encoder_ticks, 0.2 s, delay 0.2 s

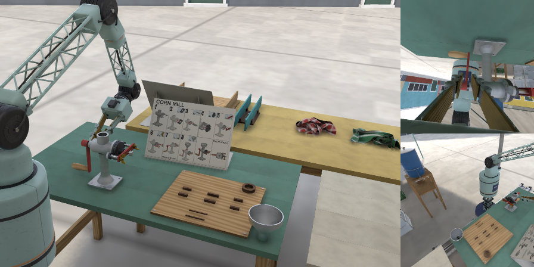R joints 2 61 97 -1 87 2, 536 -25 152, -90 2 -43, -4 -100 3, 28. Torso joints 219. Base. Camera -891 -976 1010, 86 28 -43, 33 -94 5
2074,2737,3150,2039,3037,2069,28,219,0,0,2048

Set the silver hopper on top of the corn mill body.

2117,2605,3215,2026,2960,2169,95,219,0,0,2048
